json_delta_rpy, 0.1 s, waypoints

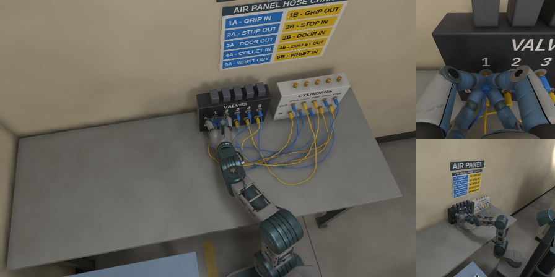R 764 80 117, 90 -14 -41, -40 -65 -65, 9, tips 0 -14 154, 14 0 154, 0 14 154, -14 0 154. Base. Camera 176 332 1226, 43 -16 -89, -33 -94 1

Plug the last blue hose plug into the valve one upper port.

{"arm": {"position": {"x": 6.3, "y": -1.0, "z": 0.1}, "rotation": {"roll": -0.2, "pitch": 0.2, "yaw": -0.1}, "grip": 0.00, "thumb": {"thumb_x": 0.0, "thumb_y": 13.5, "thumb_z": -7.7}, "index": {"index_x": -21.1, "index_y": 0.0, "index_z": -13.3}, "middle": {"middle_x": 0.0, "middle_y": -21.8, "middle_z": -13.8}, "ring": {"ring_x": 22.8, "ring_y": 0.0, "ring_z": -14.8}}, "base": {"forward": -0.2, "left": 0.0, "turn_left": 0.0}}
